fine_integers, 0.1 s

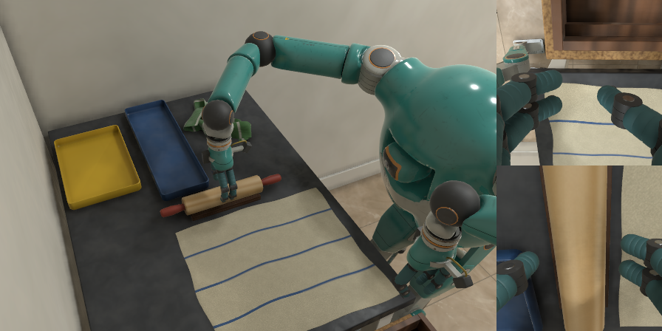R 533 -240 66, -1 -1 -100, 3 100 -1, 65, tips 0 -41 145, 12 41 146, -12 40 146. L 339 270 174, 1 0 -100, 100 -4 1, 28, tips 0 23 145, 12 -21 146, -12 -21 146. Base. Camera 833 576 932, -31 -67 -67, -91 42 0
53336,-24006,6624,-397,-31364,126,6482,0,-4144,14525,1152,4054,14642,-1151,4041,14643,33856,27000,17400,22645,21656,62,2753,0,2324,14491,1151,-2139,14612,-1152,-2138,14612,0,0,0

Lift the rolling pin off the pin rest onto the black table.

53339,-24005,4424,-393,-31391,108,6526,0,-4177,14527,1151,4092,14644,-1151,4079,14645,33848,27011,17419,22550,21755,63,2948,0,2389,14502,1151,-2259,14631,-1152,-2258,14631,-24,-8,-1
